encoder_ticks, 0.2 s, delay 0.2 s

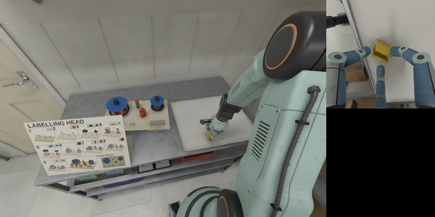R joints 25 26 127 6 23 9, 345 -163 917, 1 0 -100, 78 -63 0, 42, tips 0 -30 146, 25 14 147, -25 15 147. Torso joints 316. Base. Head -12 50. Camera 44 194 1564, 63 -14 -76, -21 -98 0
2334,2339,3495,2115,2310,2146,42,0,-30,146,25,14,147,-25,15,147,316,0,0,2048,1910,2612

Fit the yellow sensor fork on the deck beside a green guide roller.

2334,2389,3494,2129,2261,2131,43,0,-30,147,25,14,147,-26,14,147,316,0,0,2048,1910,2612
